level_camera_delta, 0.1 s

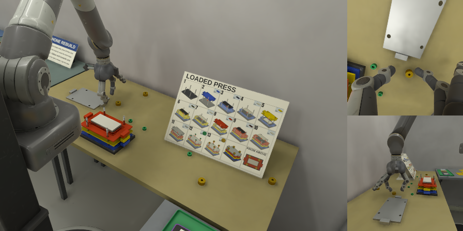R -263 735 1161, 6 100 3, 24 -4 97, 49, tips 0 -37 176, 30 125 157, 0 35 178, -30 125 157. Base. Camera 794, 4 58 81, 100 -7 0

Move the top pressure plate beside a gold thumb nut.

R487495497499516504501t500501500i500499500m500500500r500500500 B500500500
